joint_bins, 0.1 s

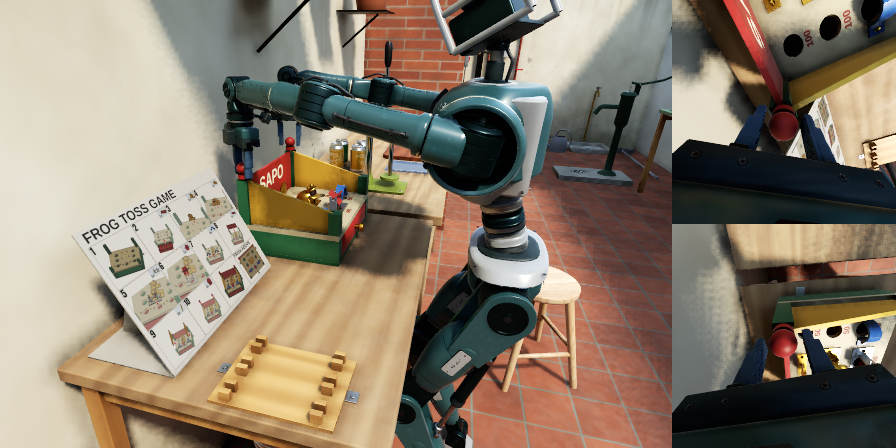R joints 95 21 -84 38 -93 98 95, 637 -257 245, 1 0 -100, -98 -20 -1, 46. L joints 102 1 -108 35 -70 90 -92, 620 76 237, 1 3 -100, -83 56 1, 46. Torso joints 407. Base. Camera 44 1018 563, 29 -87 -40, -95 -32 1

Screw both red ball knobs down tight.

128 128 128 128 128 128 83 107 128 127 127 126 130 129 171 106 128 128 128 128
